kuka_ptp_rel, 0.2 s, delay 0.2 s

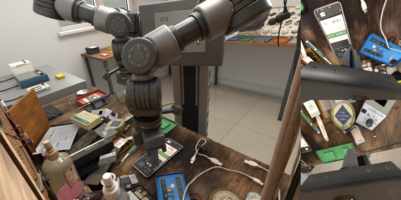R joints 112 18 -111 136 -66 5 50, 366 -140 92, 0 0 -100, -42 -91 0, 0. L joints 102 -4 -121 69 -64 22 112, 590 31 43, 1 0 -100, 79 61 0, 8. Torso joints 619. Base. Camera 915 199 425, -80 -38 -47, -37 92 -11

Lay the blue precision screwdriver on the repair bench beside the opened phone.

R: PTP_REL {A1 -0.06, A2 -0.06, A3 -0.02, A4 0.04, A5 0.00, A6 -0.11, A7 0.09}
L: PTP_REL {A1 0.29, A2 -0.18, A3 -0.69, A4 0.34, A5 0.71, A6 0.31, A7 -24.85}
L: GRIP(0.2)
